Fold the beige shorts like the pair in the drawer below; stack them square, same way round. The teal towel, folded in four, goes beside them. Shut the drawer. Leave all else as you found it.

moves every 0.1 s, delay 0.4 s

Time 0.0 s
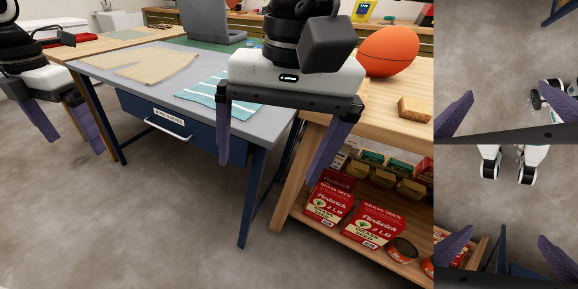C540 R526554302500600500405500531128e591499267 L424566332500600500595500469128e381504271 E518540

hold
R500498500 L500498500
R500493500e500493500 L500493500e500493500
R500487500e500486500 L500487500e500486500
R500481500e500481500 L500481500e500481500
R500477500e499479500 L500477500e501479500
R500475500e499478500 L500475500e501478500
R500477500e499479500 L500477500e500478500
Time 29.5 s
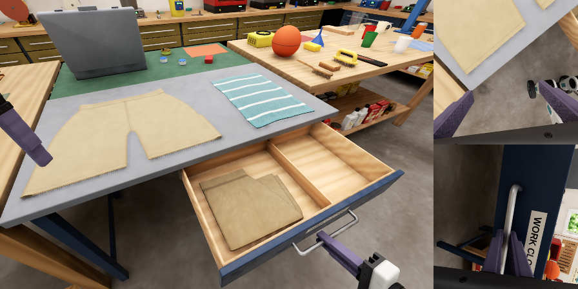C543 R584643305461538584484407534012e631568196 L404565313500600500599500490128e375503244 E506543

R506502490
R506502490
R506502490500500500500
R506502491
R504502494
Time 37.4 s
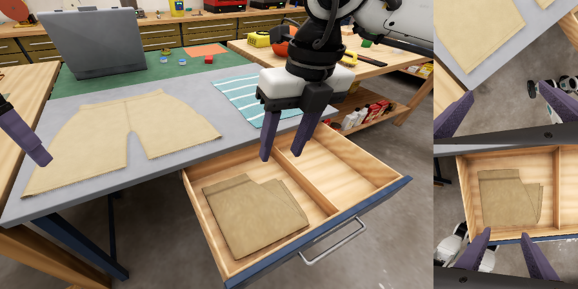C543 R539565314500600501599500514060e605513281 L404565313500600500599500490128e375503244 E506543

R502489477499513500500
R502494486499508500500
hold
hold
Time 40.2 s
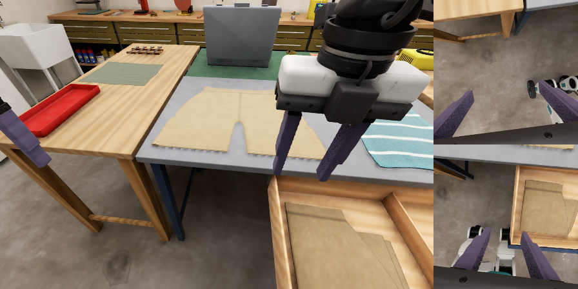C543 R540558299500600500598500481060e607508280 L404565313500600500599500490128e373504239 E506543

B500500575
B500500572
B500500569
B500500565
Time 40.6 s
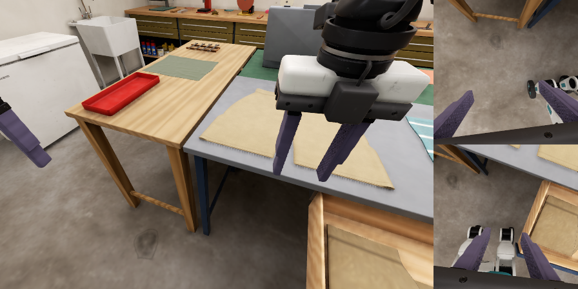C543 R540558299500600500598500481060e607508280 L404565313500600500599500490128e374504240 E506543

B500500559
R501500500 B500500553
L501500501 B500500548
B500500542
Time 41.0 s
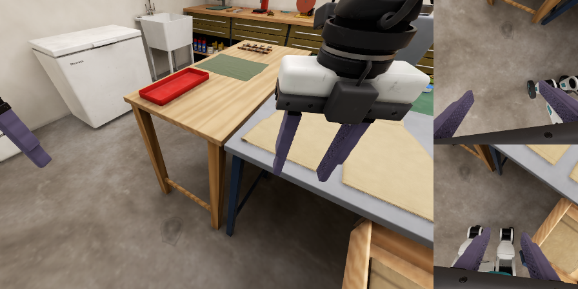C543 R540558299500600500598500481060e608508279 L404565313500600500599500490128e374504240 E506543

B500500535
B500500527
B500500520
R501500500 B500500513
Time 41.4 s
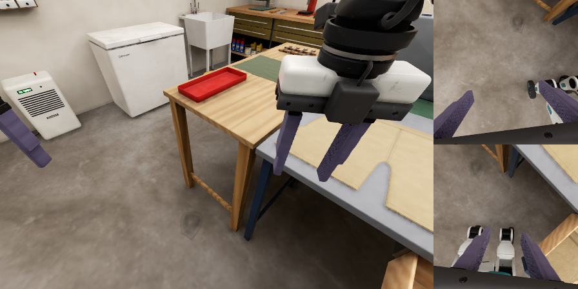C543 R540558299500600500598500481060e608508278 L404565313500600500599500490128e374504242 E506543

L501500501
B507500501
B520500500
B535500500
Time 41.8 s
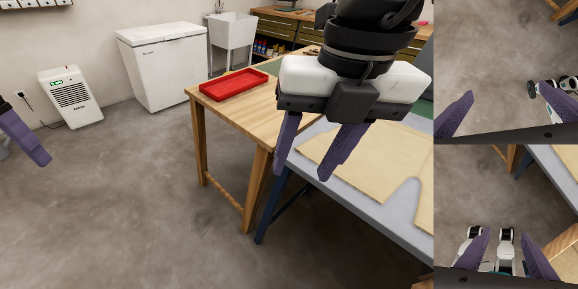C543 R540558299500600500598500481060e609508277 L404565313500600500599500490128e375503243 E506543

B547500500
B555500500
B557500500
R500500500 L500500500 B554500500
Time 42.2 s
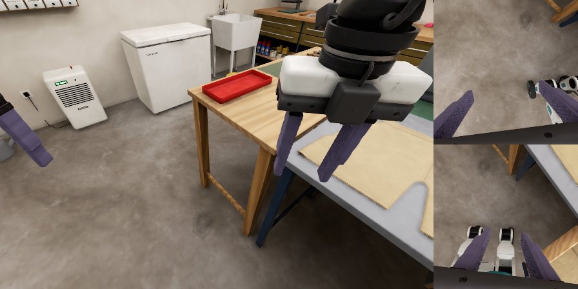C542 R540558299500600501598500481060e610508279 L404565313500600500599500490128e375503247 E506543

B546500501
B535500501
B521500500
B507500498
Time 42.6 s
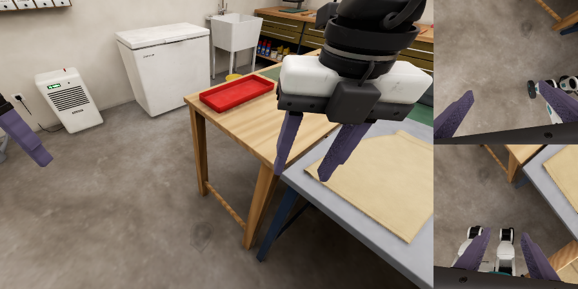C543 R540558299500600500598500481060e610508279 L404565313500600500599500490128e375503247 E506543

B499500493
B498500483
B499500472
L501501502 B500500462
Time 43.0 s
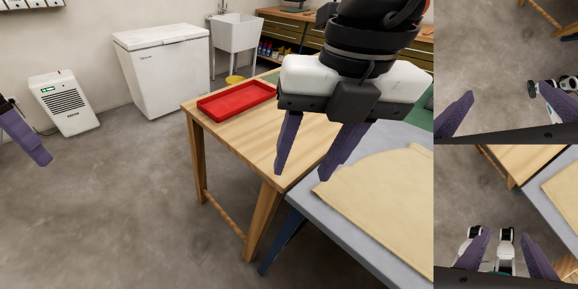C543 R540558298500600500598500481060e609508275 L404565313500600499599500490128e375503244 E506543

R501500500 L501500501 B501500453
B501500445
R501500500 B501500438
L501500500 B500500432
